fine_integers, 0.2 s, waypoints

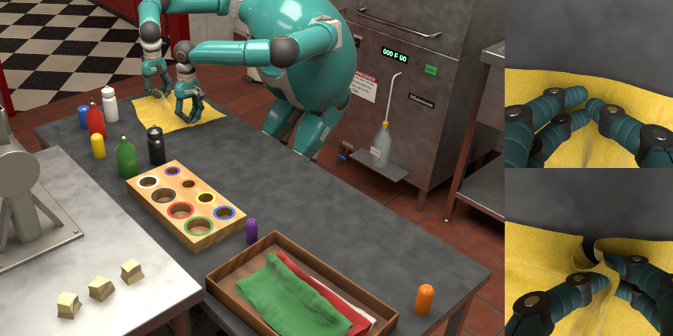R 568 -107 18, 0 0 -100, -100 3 0, 0, tips 0 8 141, 12 19 146, -12 23 144. L 575 103 18, 1 -1 -100, 100 -3 1, 0, tips 0 6 145, 12 -9 147, -12 -5 148. Base. Camera 1412 1410 902, -53 -62 -57, -76 64 0
56785,-10661,1788,-21917,22494,22,0,0,801,14061,1151,1873,14580,-1152,2340,14450,57549,10326,1806,22444,21853,-22,0,0,560,14537,1152,-918,14655,-1151,-547,14774,0,0,0

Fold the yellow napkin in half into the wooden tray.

56638,-10603,1587,-21921,22497,33,0,0,2527,12750,1151,-416,13663,-1152,1134,14106,57734,10235,1691,22462,21886,-19,0,0,485,14424,1151,-698,14550,-1151,-479,14559,5,-15,0
